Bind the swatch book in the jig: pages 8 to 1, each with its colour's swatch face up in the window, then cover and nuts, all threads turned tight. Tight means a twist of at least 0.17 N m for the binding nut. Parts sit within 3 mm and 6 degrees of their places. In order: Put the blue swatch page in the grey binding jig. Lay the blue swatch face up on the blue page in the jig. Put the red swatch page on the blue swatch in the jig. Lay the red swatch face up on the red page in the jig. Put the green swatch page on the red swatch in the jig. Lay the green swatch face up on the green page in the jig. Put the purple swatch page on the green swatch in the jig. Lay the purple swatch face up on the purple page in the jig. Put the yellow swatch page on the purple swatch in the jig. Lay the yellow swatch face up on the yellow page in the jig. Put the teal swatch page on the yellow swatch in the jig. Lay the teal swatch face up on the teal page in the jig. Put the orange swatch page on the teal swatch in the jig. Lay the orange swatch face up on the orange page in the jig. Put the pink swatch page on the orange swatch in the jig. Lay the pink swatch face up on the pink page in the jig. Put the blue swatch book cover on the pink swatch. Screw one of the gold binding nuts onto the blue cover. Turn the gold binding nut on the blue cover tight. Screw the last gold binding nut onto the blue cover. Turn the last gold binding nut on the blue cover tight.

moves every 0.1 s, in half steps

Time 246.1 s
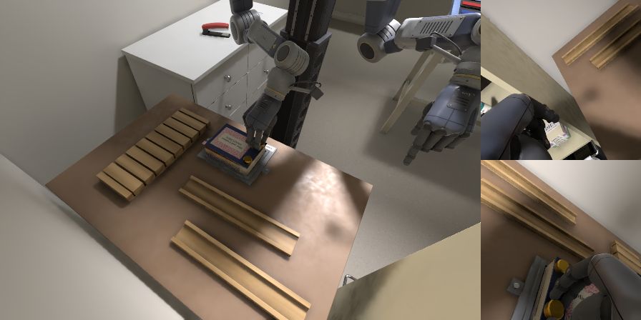C552 R515625369498600497426496432018t515530625i524564625m506562625r490543556l478542551e505583462 L597595341500600500555500584063t515507624i515401626m506456574r490460566l479461559e601578429

R500496500498572502500t501503499i500498500m500499500
R498496500500520502500t500499500i500501500m500501500
R496498502500460500500t501498500i500502500m500502500
R498498502500412498500t501497500i500504500m500503500
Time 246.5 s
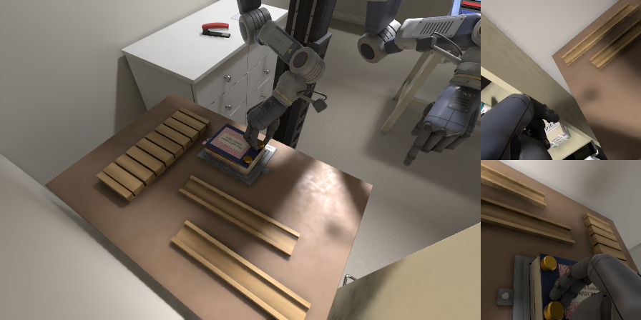C552 R514625369496600497415495447022t515527625i524564625m506564625r490543556l478542551e509581458 L597595341500600500555500584063t515507624i515401626m506456574r490460566l479461559e601578429

R498500504500390500500i500503500m500503500
R498498504500388500500i500501500
R500498502498396500500t500499500m500502500r500499502l500499501
R500498500498408500500i500501500r500498504l500498504e455506525
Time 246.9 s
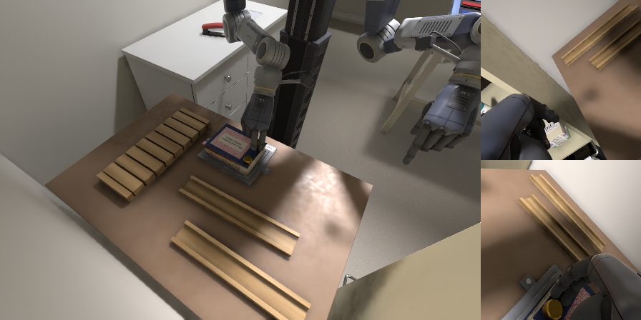C552 R514625369499600496479496402026t515526625i524567625m506567625r490543556l478542551e495586471 L596595342500600500555500584063t515507624i515401626m506456574r490460566l479461559e601578429

R500498502498414500500r500497505l501497504
R500500504498416498500m500501500r500499506l501499505e474500494
R500498502498416498500e472498476
R496498502500414498500r500501503l500500503
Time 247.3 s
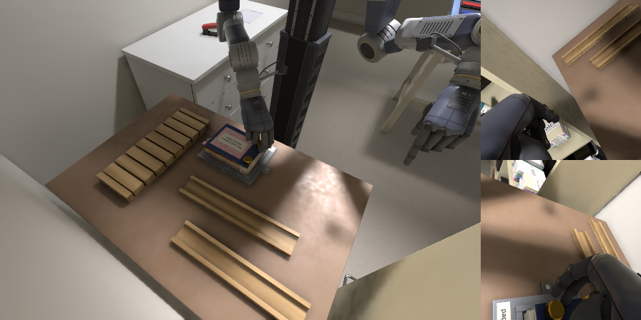C552 R514625369501600496541496409028t515525625i524568625m506568625r490541563l479539557e489586470 L597595341500600500555500584063t515507624i515401626m506456574r490460566l479461559e601578429

R498500502500406500500r500500502e476490435
R500500500500398500500r500500502l500500502
R498498500500392500500i499500500
R500498502500386500500t500504500i499497500m500497500r500499501
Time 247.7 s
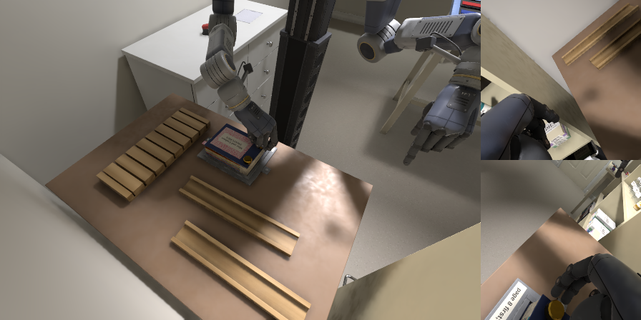C552 R514625369503600498593496462028t515525625i524568625m506568625r490541565l478539559e483582452 L597595341500600500555500584063t515507624i515401626m506456574r490460566l479461559e601578429

R498498502500384500500t500506500i500496500m500495500
R498498502502388500500i500496500m500495500
R500496502502428498500t500502500i500496500m500495500
R500496502500474498500t500499500i500495500m501500500
